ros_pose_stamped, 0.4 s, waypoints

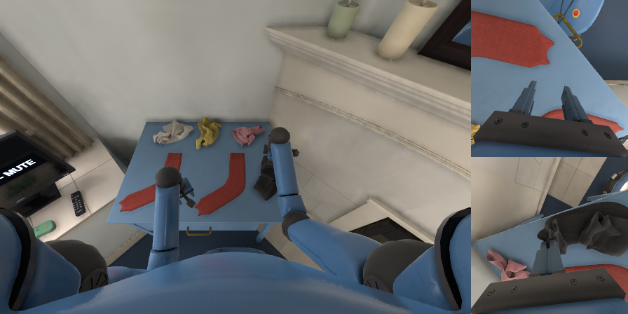R 576 -175 259, 21 -4 -98, -96 15 -22, 5. L 379 221 243, 7 0 -100, -56 83 -4, 51. Base. Head 0 56. Camera 101 0 979, 56 0 -83, 0 -100 0
right_pose: {position: {x: 0.5760, y: -0.1746, z: 0.2590}, orientation: {x: -0.645, y: 0.757, z: -0.086, w: 0.068}}
right_gripper: {position: 0.0046}
left_pose: {position: {x: 0.3794, y: 0.2207, z: 0.2433}, orientation: {x: -0.294, y: 0.955, z: -0.010, w: 0.034}}
left_gripper: {position: 0.0508}
base: {forward: 0.0000, left: 0.0000, turn_left: 0.000}
head: {pan: 0.000, tilt: 0.981}

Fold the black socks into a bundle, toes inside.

right_pose: {position: {x: 0.5714, y: -0.1739, z: 0.2629}, orientation: {x: -0.640, y: 0.759, z: -0.096, w: 0.074}}
right_gripper: {position: 0.0000}
left_pose: {position: {x: 0.3794, y: 0.2207, z: 0.2432}, orientation: {x: -0.294, y: 0.955, z: -0.010, w: 0.034}}
base: {forward: 0.0000, left: 0.0001, turn_left: 0.000}
